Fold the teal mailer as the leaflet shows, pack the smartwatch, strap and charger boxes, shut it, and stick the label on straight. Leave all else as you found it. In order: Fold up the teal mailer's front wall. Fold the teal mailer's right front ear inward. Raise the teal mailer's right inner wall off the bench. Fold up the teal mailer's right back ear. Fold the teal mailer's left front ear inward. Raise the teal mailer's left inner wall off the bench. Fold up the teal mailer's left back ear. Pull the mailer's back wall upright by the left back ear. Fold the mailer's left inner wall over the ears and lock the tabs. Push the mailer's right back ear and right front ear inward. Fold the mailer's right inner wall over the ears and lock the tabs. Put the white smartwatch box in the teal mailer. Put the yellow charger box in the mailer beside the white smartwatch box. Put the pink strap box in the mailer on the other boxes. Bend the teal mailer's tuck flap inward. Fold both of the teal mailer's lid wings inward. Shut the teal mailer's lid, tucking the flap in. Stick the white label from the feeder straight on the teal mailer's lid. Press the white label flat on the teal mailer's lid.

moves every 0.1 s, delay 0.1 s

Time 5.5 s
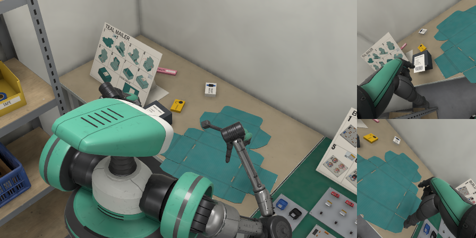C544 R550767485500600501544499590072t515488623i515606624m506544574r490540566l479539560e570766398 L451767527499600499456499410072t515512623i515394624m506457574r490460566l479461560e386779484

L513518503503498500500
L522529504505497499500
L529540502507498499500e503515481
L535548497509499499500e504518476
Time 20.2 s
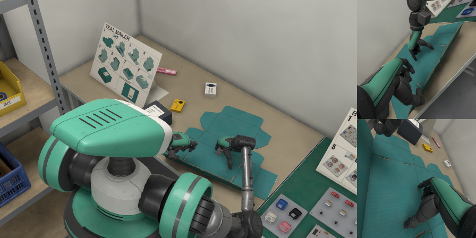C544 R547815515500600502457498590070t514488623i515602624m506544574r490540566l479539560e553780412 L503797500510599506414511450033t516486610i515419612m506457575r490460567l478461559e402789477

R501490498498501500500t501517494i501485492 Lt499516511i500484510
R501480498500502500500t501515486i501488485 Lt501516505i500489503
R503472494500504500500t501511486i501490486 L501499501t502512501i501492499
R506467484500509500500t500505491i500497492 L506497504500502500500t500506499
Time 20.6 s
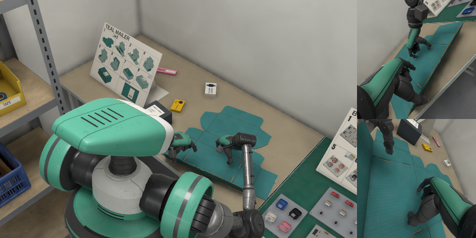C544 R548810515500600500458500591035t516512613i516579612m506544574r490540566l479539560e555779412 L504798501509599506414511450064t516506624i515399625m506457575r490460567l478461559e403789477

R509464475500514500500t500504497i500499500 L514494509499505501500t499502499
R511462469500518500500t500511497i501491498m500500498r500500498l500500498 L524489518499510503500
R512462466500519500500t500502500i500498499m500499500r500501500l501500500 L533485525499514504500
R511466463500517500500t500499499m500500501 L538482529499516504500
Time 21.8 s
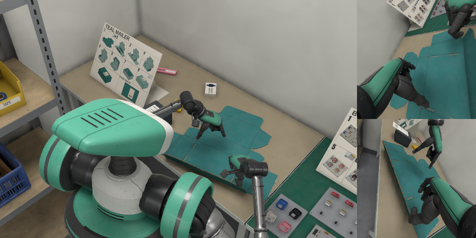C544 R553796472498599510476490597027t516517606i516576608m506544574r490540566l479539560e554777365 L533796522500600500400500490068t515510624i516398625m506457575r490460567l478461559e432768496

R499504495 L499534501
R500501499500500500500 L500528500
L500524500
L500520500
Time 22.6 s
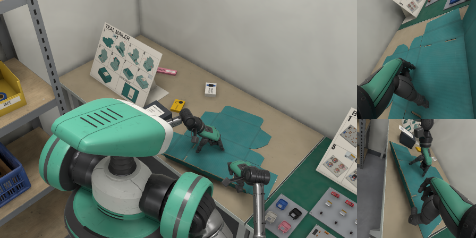C544 R553797470498599510474489596027t516517606i516576608m506544574r490540566l479539560e553777363 L533816522501600500401501490068t515510624i516398625m506457575r490460567l478461559e431773492

L500509500
L499511500i500497499
L499512501
Lt501497501i500496499
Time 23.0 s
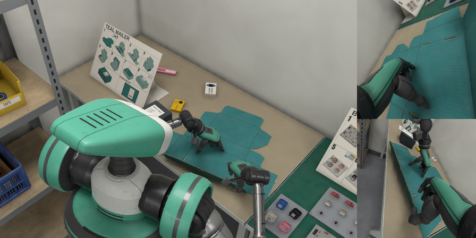C544 R552797469498599510474489596027t516517606i516576608m506544574r490540566l479539560e553777363 L534816522501600501401501490070t514513623i515398625m506457575r490460567l478461559e431773492

hold
Lt501496501i500495498
Lt501495502
hold
Lt501494502
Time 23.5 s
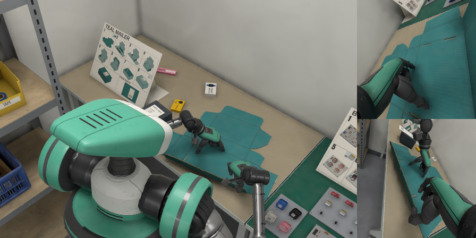C544 R552797469498599510474489596027t516517606i516576608m506544574r490540566l479539560e553777363 L534817522500600501400501490072t514513623i515395624m506457575r490460567l478461559e432773492

hold
R501501503 Lt502493502
Lt502493502i501499500
Lt502492502
Li501500500
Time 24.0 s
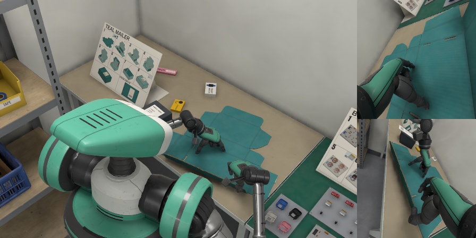C544 R552797470498599510474489596027t516517606i516576608m506544574r490540566l479539560e553777363 L534817522500600501401500490072t515513623i515394624m506457575r490460567l478461559e432772492

Lt502491503
Li501501500
Lt502490503
Li501502501
R502501503 Li501504502
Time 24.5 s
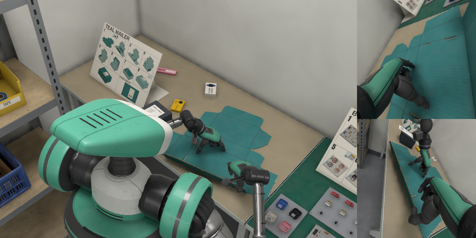C544 R552797470498599510474489596027t516517606i516576608m506544574r490540566l479539560e553777363 L534817522500600501401500490072t515512623i515394623m506457575r490460567l478461559e432772492

R505503505 Lt501490503i500506502
R508508506 Li500507502
R510518506 Lt501489503i500507502
R512523509 Lt502489503i501508502
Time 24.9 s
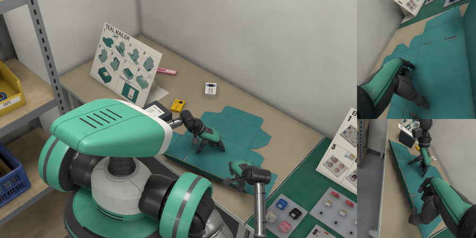C544 R555802472498599510474490596027t516517606i516576608m506544574r490540566l479539560e553778365 L534817522500600501401501490071t515512623i515396624m506457575r490460567l478461559e432773492

R514522514 Lt502488503i501509502
R515515521 Li501509502
R514509527 Li501511503
R511504532500500500500 Lt502487504i501512503
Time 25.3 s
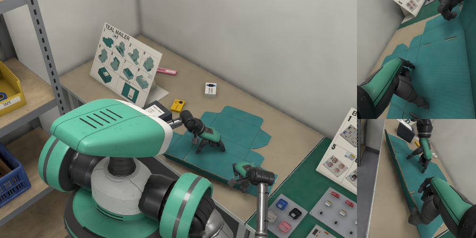C544 R560807478497599510474490596028t516517606i516576608m506544574r490540566l479539560e555779371 L534817522501600501401501490071t515513623i515396624m506457575r490460567l478461559e432773492

R506500535 Lt502486504i501513503
R499498535 Li501514503
R491497533 Lt502485504
R484498529
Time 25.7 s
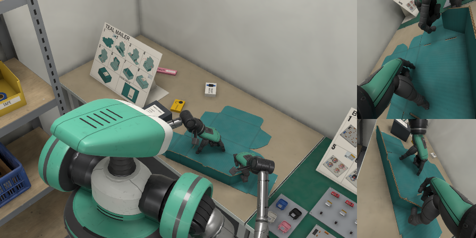C544 R560806492497599510474490596028t516517607i516576608m506544574r490540566l479539560e557781385 L534816522501600501401501490070t515512623i515398625m506457575r490460567l478461559e432773492

R479499524 Lt502485504
R476500518 Lt502484504
R476500512t500501500
R481497507 Lt502484504
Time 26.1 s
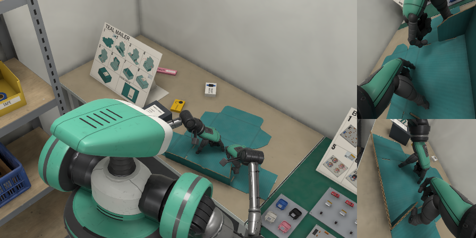C544 R551806499497599510474490596028t516517607i516576608m506544574r490540566l479539560e555783392 L534816522501600501401501490069t515512623i515398625m506457575r490460567l478461559e431773492

R490492503 Lt502484504
R499486499 Lt502484504
R509482495
R515480491 Lt502483504
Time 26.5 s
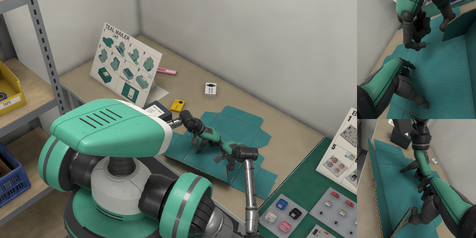C544 R549801499498599510474489596027t515518607i516576608m506544574r490540566l479539560e556782392 L534816522501600501401501490069t515512623i516399625m506457575r490460567l478461559e431773492

R521481487
R525485481500504500500t501499500e507494484
R530493474499509500500e502496474
R532502468499513501500
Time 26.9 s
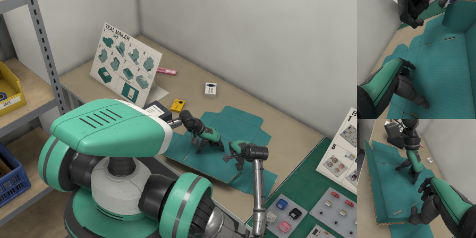C544 R558795491498599511479489597028t516517607i516576608m506544574r490540566l479539560e558780385 L534816522501600501401501490068t515511623i516399625m506457575r490460567l478461559e431773492

R535508465500517501500 Lt502483504
R534514464500518500500 Li500511502
R533520467499515500500
R530528472499511500500 Lt502482504
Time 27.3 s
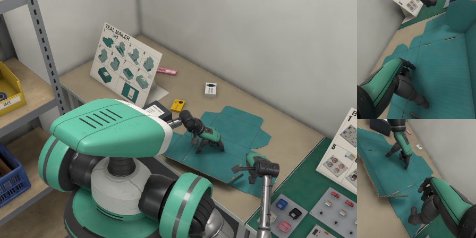C544 R572799476500599511501489599028t517517607i516576608m506544574r490540566l479539560e554779370 L534816522501600501400501490068t515511623i515400625m506457575r490460567l478461559e431773492

R526537478
R521539483
R516532489
R510521494
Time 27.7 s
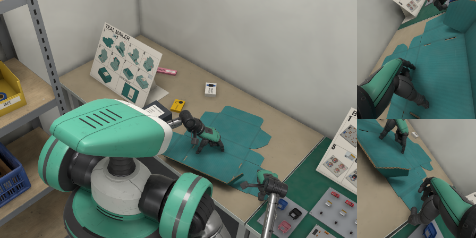C544 R580813468500599511506489599028t517517607i516576608m506544574r490540566l479539560e549780363 L534816522501600501400501490068t515511623i515400625m506457575r490460567l478461559e431773492

R505510498
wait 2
R501501502
Lt502482503
hold
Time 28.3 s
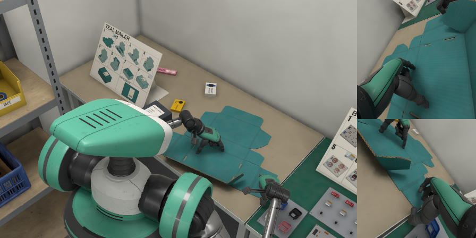C544 R581815467501599511506489599028t517517607i516576608m506544574r490540566l479539560e549780362 L534816522501600501400501490068t515511623i515400625m506457575r490460567l478461559e431773492

hold
R502503501 Lt502481504
R502506502
R503509502500501500500
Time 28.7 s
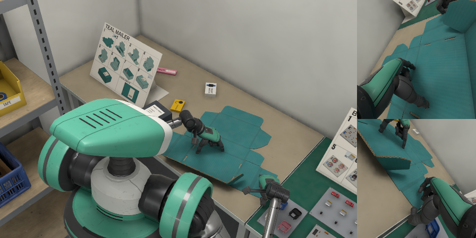C544 R582816467501599511506489599028t517517607i516576608m506544574r490540566l479539560e549780362 L534816522501600501400501490068t515511623i515400625m506457575r490460567l478461559e431773492

R503511502e496505503
R504510503
R503508504
R504505505 Lt502481504
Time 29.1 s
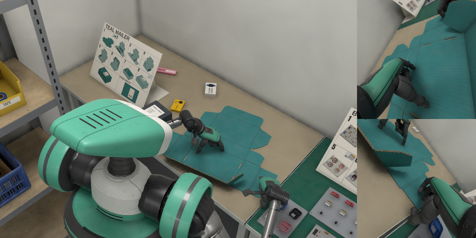C544 R582819468501599511507489599028t517517607i516576608m506544574r490540566l479539560e548782364 L534816522501600501400501490067t515511623i515400625m506457575r490460567l478461559e431773492

R504506505499500500500t499501500
R504507507
R504507507
R504506506502500499500t498501500
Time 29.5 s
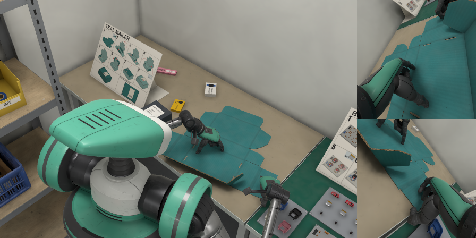C544 R583819469501600510507490599028t517517607i516576608m506544574r490540566l479539560e549782365 L533816522501600501401501490066t515510624i515400625m506457575r490460567l478461559e432773492

R503505504505500498500
R502504503511499495500t496502499
R501502503515499493500 Lt503483503
R501501503517500492500t495503499
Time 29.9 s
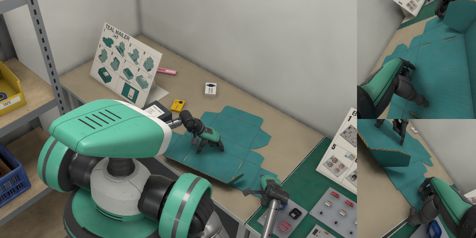C544 R584818470506598518506481598029t518516607i516576608m506544574r490540566l479539560e545783362 L533816522501600501401501490066t515509624i515400625m506457575r490460567l478461559e432773492

R501500502517500491500t496503499
R501499502516500492500 Lt503484503
R501498502514499493500
R501497501512499494500 Li502510502
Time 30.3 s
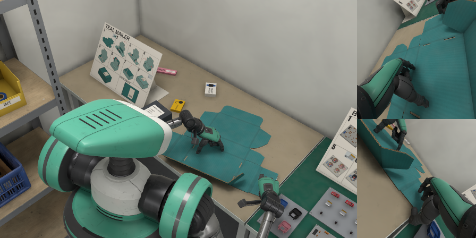C544 R584816470517591538503461592027t515517606i516576608m506544574r490540566l479539560e537784356 L533816522501600501401501490066t515509624i514400625m506457575r490460567l478461559e432773492

R501496502510500495500t499502499 Lt502484503
R501495503508500496500
R501492504505500497500 Lt501485503
R500485505503500498500t500501500
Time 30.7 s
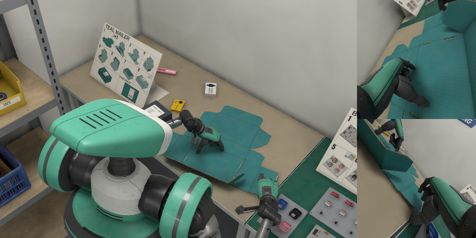C544 R584814470523585548500451587027t515518606i516576608m506544574r490540566l479539560e534784353 L533816522501600501401501490066t516510624i515400625m506457575r490460567l478461559e432773492

R498479507 Li502510502
R495474509 Li503510502
R493472511t501501500 Lt501486503
R490472512500499500500 Lt500487503
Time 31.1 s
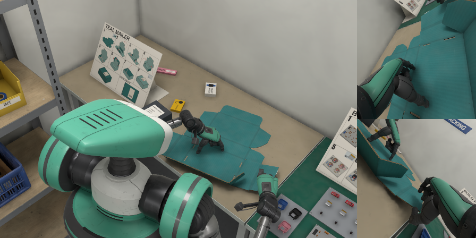C544 R582805472524584549499449586027t514518606i516576608m506544574r490540566l479539560e534784354 L534816523501600501401501489066t516510624i514400625m506457575r490460567l478461559e432773492

R487473513499498500500t501501500e503505511 Lt500488503
R484476514497494499500e510502511 Li504510503
R481479516496490498500 Lt500489503
R479482516494486497500t501501499
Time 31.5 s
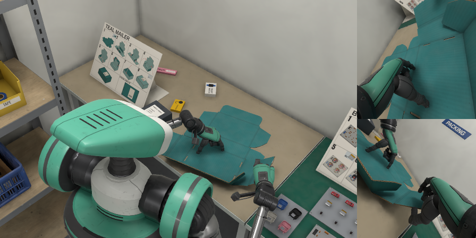C544 R576794477522585548492452588028t516517607i516576608m506544574r490540566l479539560e538785358 L534816523501600501401501489065t516509624i515401626m506457575r490460567l478461559e432773492

R478485516492484496500 Lt500490502
R477488516491482495500
R476490516491481496500 Lt499490502
R475492515492481497500 Li503508502
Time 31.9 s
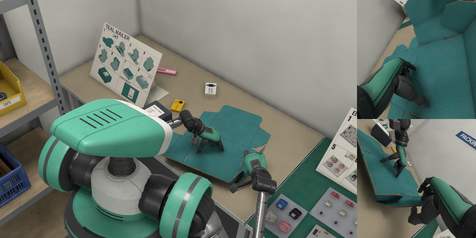C544 R567789482518588544472462588027t516518606i516576608m506544574r490540566l479539560e551779364 L534816523501600501401501489066t516510624i516402626m506457575r490460567l478461559e431773492

R475494514492482497500
R474496515492485498500 Li503507501
R474497516493488499500 Li503506501
R474500517495493501500t500499500
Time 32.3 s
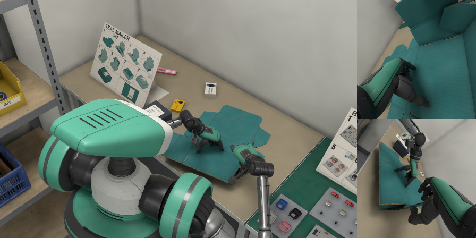C544 R556787487512592537451473583027t516518606i516576608m506544574r490540566l479539560e561775373 L534816523501600501401501489066t516510624i516401626m506457575r490460567l478461559e431773492

R475501517496497502500 Lt499490502
R477503516 Lt498491502
R482504513499500501500 L498513499t498492502i502508502
R493502506m500499499 Lt498493501
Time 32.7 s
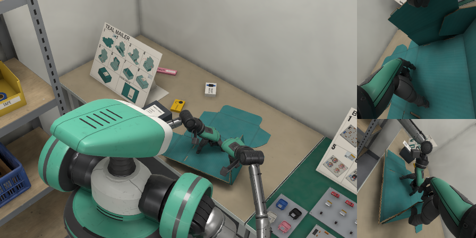C544 R546787493509594533447477582030t515515607i516576608m506545575r490540566l479539560e561776381 L534816523501600501401501489066t515510624i516401625m506457575r490460567l478461559e431773492

R505498499t501502499
R514491493500500501500 Li502508502
R516486491 Lt498493501
R515481492499501501500t501500500e506493498 Li503508502
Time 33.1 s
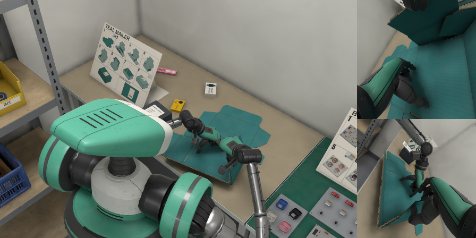C544 R548785492509594533447476582027t516518606i516576608m506543574r490540566l479539560e563774380 L534816523502600501401502489067t515511623i515402626m506457575r490460567l478461559e431773492

R514480496497502502500e507493504 Lt498494501
R519484505493504504500
R526490513490505506500 Lt498495501
R532495519487507508500 Li502507502
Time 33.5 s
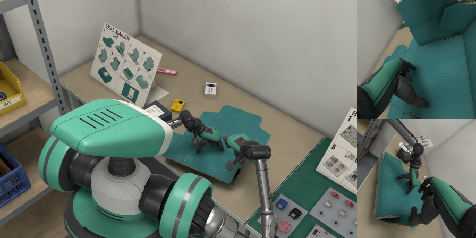C544 R555778491506596527451479585027t517518606i516576608m506543574r490540566l479539560e566771385 L534816523501600501401502489067t515511623i515402626m506457575r490460567l478461559e431773492

R535498523487508509500t499500500
R538501527489508507500
R540504530493508504500 Li503505501
R542507533497507502500 Li503503501
